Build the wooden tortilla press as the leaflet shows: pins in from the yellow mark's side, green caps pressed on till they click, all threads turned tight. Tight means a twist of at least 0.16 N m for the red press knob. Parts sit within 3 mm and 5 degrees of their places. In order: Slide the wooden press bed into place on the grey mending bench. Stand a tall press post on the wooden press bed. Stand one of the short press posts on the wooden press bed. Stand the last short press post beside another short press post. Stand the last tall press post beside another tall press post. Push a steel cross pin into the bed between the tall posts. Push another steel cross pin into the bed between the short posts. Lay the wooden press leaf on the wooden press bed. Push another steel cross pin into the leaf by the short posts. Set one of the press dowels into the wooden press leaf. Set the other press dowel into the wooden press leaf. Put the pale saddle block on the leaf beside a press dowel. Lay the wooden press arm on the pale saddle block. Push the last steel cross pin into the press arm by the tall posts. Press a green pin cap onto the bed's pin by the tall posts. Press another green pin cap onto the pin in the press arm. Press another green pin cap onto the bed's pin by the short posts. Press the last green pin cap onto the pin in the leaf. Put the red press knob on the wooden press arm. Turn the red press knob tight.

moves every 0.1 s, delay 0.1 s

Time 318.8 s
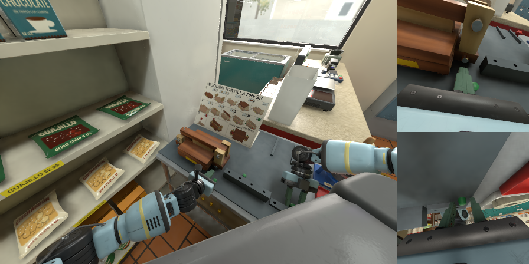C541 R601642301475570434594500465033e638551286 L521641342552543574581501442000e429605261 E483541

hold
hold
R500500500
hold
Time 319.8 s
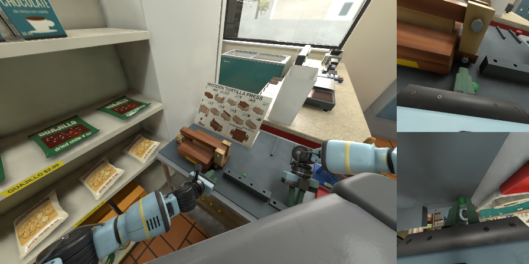C541 R600641302475571434594500465017e639550285 L521641342552543574581501442000e428604261 E483541

R490477516503494508500 L497493496509503507500
R482477529506488515500 L497489497515506512500
R476480538509483520500 L499484499522509516500
R473482542511480523500 L500483500526510519500
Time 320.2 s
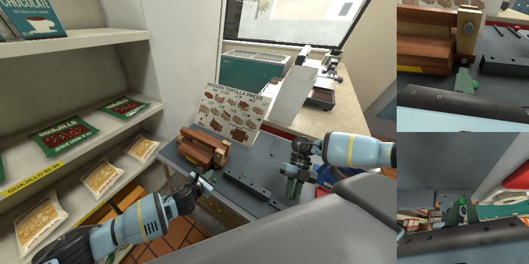C541 R595632311472571435596518479017e636550290 L520637341552537577575524438000e425604261 E483541

R474484541512480524500e481500526 L500481501527509520500
R476487537513480524500e482500523 L500480501527508521500
R477488534514480524500e483502520 L501481500527507521500
R480490529514480524500e485503516 L501481500527506520500
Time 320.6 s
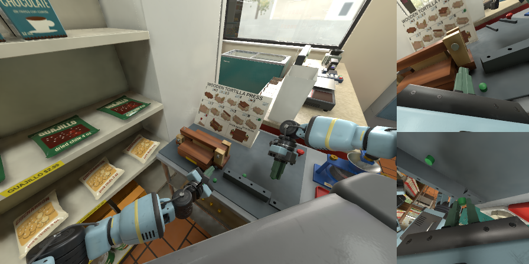C541 R583625328466572439584552514017e628550300 L520629341554521581551568448000e423601262 E483541

R482492525514480523500 L501481500527505518500
R483493524514480522500 L502484501524505516500
R483493523515480522500 L504486504520503514500
R485492521516480522500 L504490506514502509500
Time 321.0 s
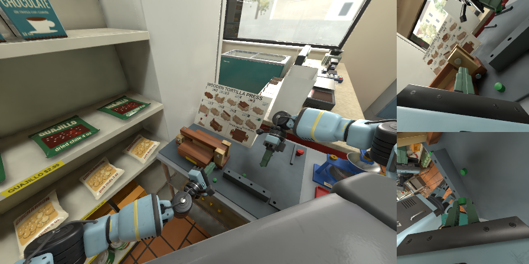C541 R575621340459571442552570549017e622552306 L521622342557505582526594476000e423600264 E483541

R486494518517480522500 L504496505507501505500
R487495515517480522500 L503498503
R488495514517480521500
R489495514518481521500
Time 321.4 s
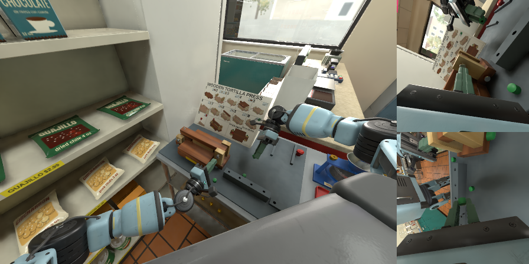C541 R569618348453570447510564576017e618554308 L522619344558501581519597485000e424599265 E483541

R489495514519480521500
R489495514520480520500
R488496514520481520500
R486496516520481520500
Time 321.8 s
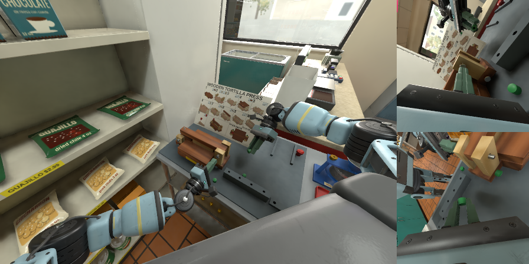C541 R564616354446569452468536587017e615557310 L522619344558501581519597485000e424599265 E483541

R484496518520481519500e485503510
R481495521521481518500
R479495523522482518500
R477498524522482517500
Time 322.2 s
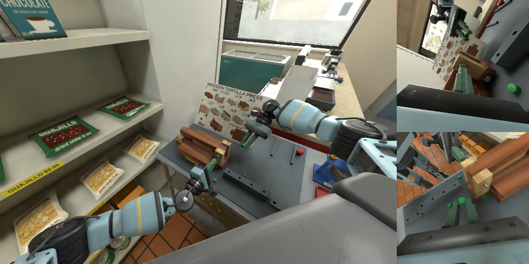C541 R556614363440567456438496579017e607559315 L522619343558501581519597485000e424599265 E483541

R475501525521483516500
R477506521516486513500
R481512515512490509500
R489514507507495504500
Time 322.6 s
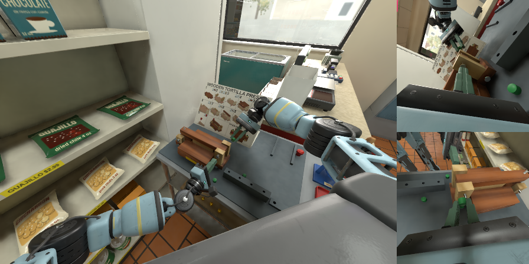C541 R546616372435564459427462557017e592563321 L522619343558501581519597485000e424599265 E483541

R496512501
R500507499
hold
hold
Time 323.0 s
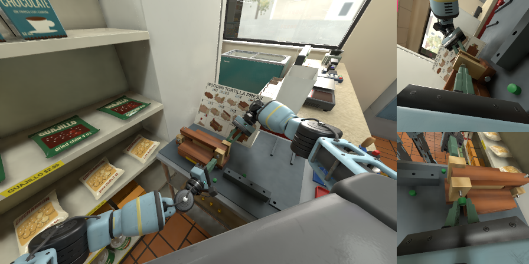C541 R544620373435565460426458553017e590564321 L522619344558501581519597485000e424599265 E483541

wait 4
L501500501
R499500499 L502500503
R499500498 L503500505
R499501497 L504500506
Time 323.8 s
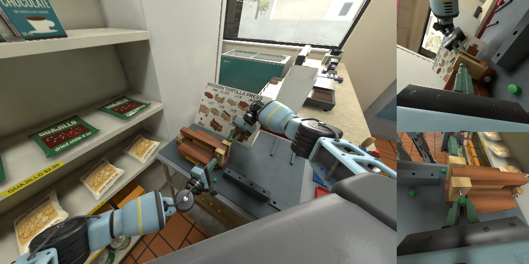C541 R544620373435565460426458553017e591564321 L523620344558501581519597485000e425599266 E483541

R497501497 L505500506
R496501496 L504500505
R497500495 L502500504500499500500
R497500495 L502500503
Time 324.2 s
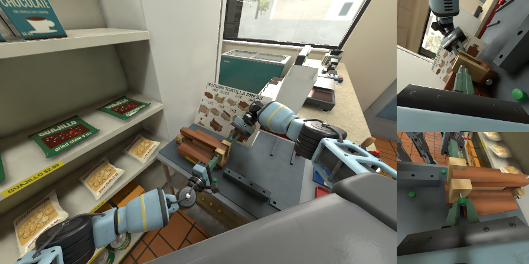C541 R543620371435565460426458553017e594564320 L524620347558501582519597485000e428599267 E483541

R497500496
R498500497 L501500501
hold
hold
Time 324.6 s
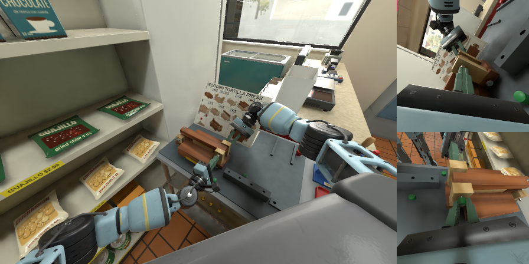C541 R542620370435565460426458553017e595565319 L525620348557501582519597485000e428599267 E483541

hold
R499500498 L501500502
R497500496 L503500504
R495501493 L505500507
R492501490499499501500 L507500510
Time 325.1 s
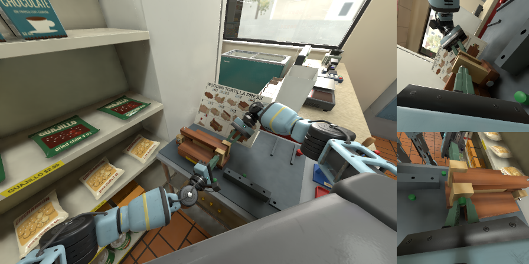C541 R542620370435566462427458554017e598564318 L525620348557501582519597485000e429599267 E483541

R491501490 L508500511500500500500
hold
R491503492 L505500508
R493503495 L503500505
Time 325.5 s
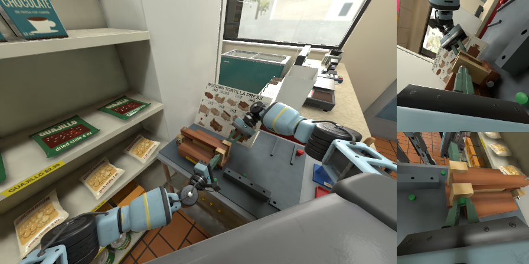C541 R543619370435566463427458554017e599564318 L526620348558500582519597486000e429599267 E483541

R495502497 L502500503
R497501499 L501500502
R498501499 L501500501
hold
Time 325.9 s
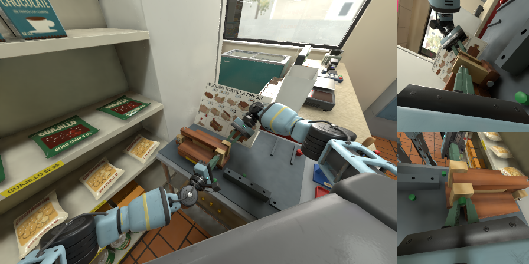C541 R542620369435565461426458553017e596565319 L525620348557501582519597486000e429599267 E483541

hold
R499501500 L499500499
R500501501 L497500497
R501501503 L495500493
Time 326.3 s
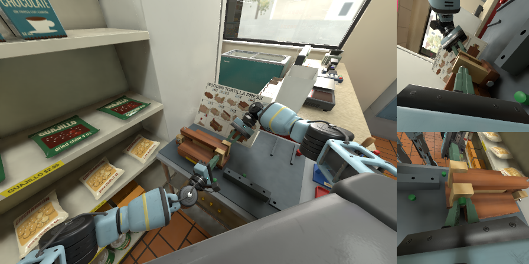C541 R542620370435564460426458553017e595565319 L525619347557501582519597485000e428599267 E483541

R502500503 L494500491
L494501492
L495501494
L498500497
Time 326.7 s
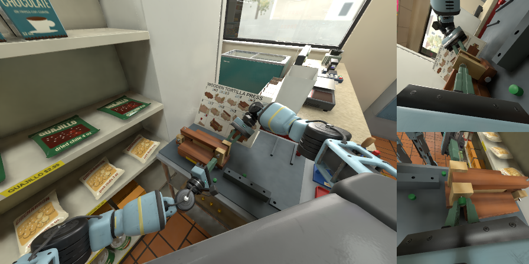C541 R542620370435564460426458553017e594565319 L522619344557501582519597485000e425599265 E483541

hold
hold
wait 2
R500500499
R498500497500500500510
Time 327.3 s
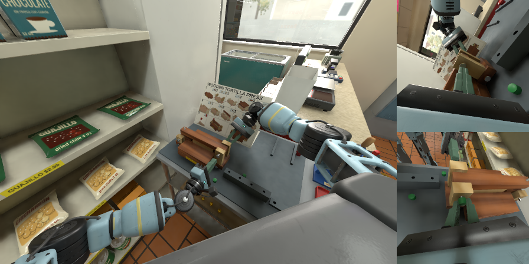C541 R542620370435564460426458553017e595565319 L522619344557501582519597485000e424599265 E483541

R498500498500500500508
R499500499
hold
hold
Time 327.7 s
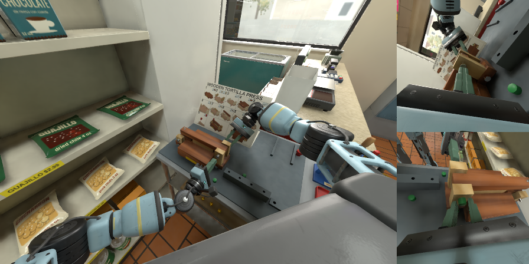C541 R542620369435564460426458553025e596565319 L522619344557501582519597485000e424599265 E483541

hold
R503493502 L499500499
R506484503 L500500496
R507473502 L503500485
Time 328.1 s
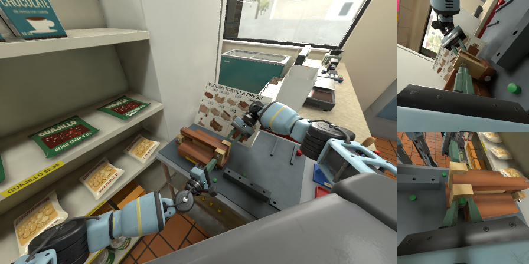C541 R543617370435564460426458553025e597563319 L522619343557501582519597485000e424599265 E483541

R507466497 L509500471
R506458488e529478491 L518499457
R506454479 L525499449
R506462471 L524500455
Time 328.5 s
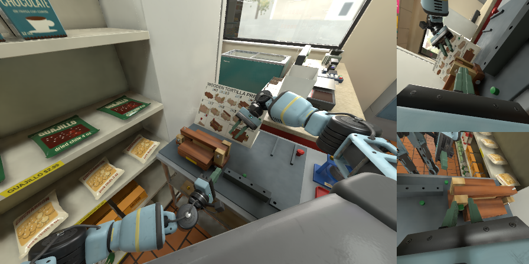C541 R546599365435565460426458553025e609555315 L529619325558501582519597485000e425604260 E483541

R505475468 L517500469
R504489474 L509500484
R503499484
R501503493
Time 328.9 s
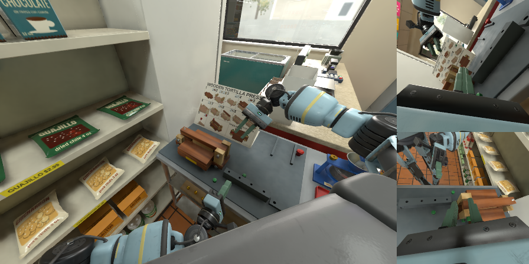C541 R547593354435564460426458553025e619552308 L534619317557501582519597486000e428607258 E483541

hold
hold
B501500501
B509502510
B522505527
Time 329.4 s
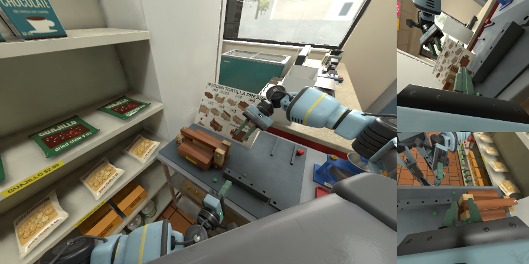C541 R548593354434564460426458553025e618552310 L534619317558501582519597486000e427607258 E483541

B536508544
B546511555
B549512559
B545511555
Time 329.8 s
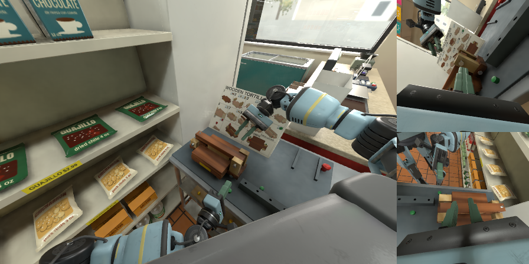C541 R547593354434564460426458553025e616552312 L534619317557501582519597485000e426607258 E483541

B536509545
B522506527
hold
hold
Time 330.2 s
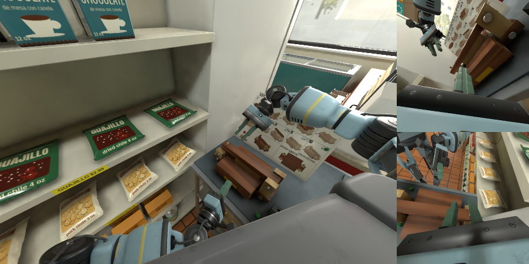C541 R548593353435564460426459553025e620552306 L534619317558501582519597485000e429607256 E484541

hold
hold
hold
hold
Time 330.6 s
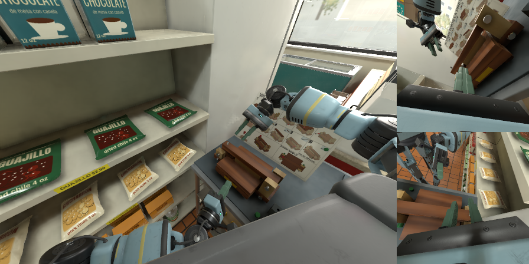C541 R548593354435564460426458553025e620552308 L534619317558501582519597486000e428607258 E483541

hold
hold
hold
hold
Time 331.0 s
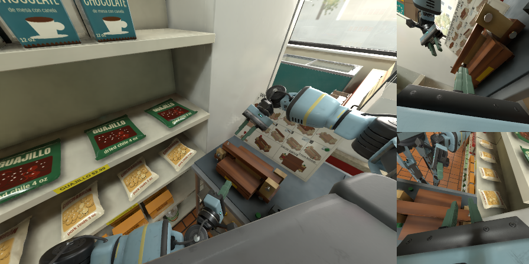C541 R547593354435564460426458553025e620552308 L534619317558501582519597486000e428607258 E483541

E496500
E477500
E447500
E413500
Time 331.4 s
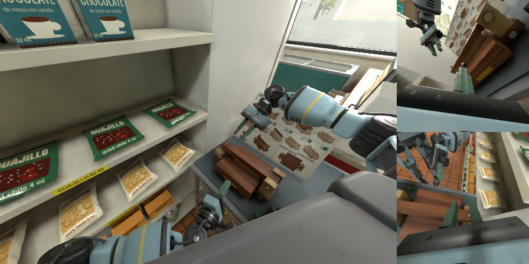C541 R541593356437564457424458549025e616552313 L530619318553501585520597487000e427607254 E481541

E388500
E377500
E384500
E407500
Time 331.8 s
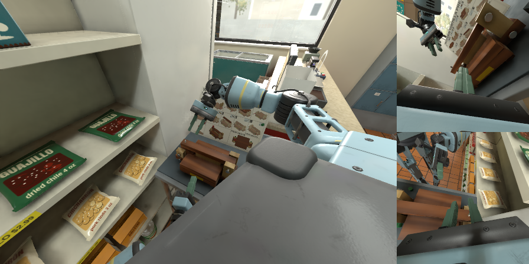C541 R480593359463564433410458509025e566552355 L487619320509501600524597497000e425607215 E453541

E441500
hold
hold
hold
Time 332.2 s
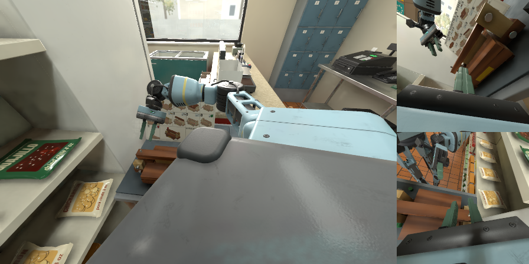C541 R448593348482564425410458486025e532552366 L465619312483501599524597503000e432607195 E438541

hold
hold
hold
R510501500500499499500
R522504501499498497500
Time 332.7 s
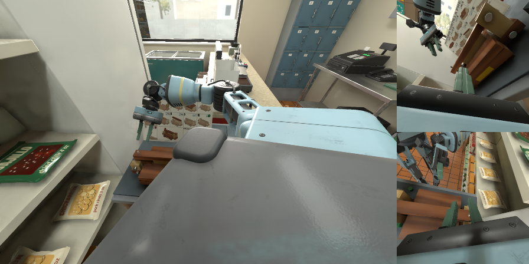C541 R449593347483564425410459484025e532552366 L464619312482501598524597503000e432607195 E438541

R538511504497495492500
R551517507496492488500
R557518508496491486500
R561515508496491487509
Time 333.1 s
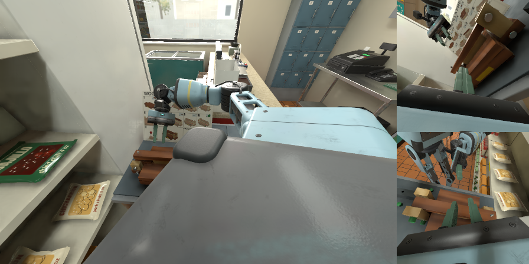C541 R469599350501562421407472477025e541553367 L464619312482501598524597503000e432607195 E438541

R562510506498494491500
R563507506499497495500
R562510508499496495500
R559516510498495493500
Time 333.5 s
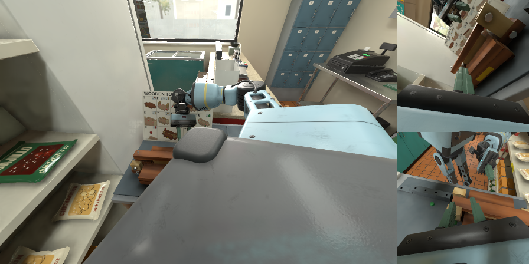C541 R497604353513559420406481471034e557551365 L464619312482501598524597503000e432607195 E438541

R554524506498494492500
R550531498498494491500
R543538487498494491500
R535543479499495492500
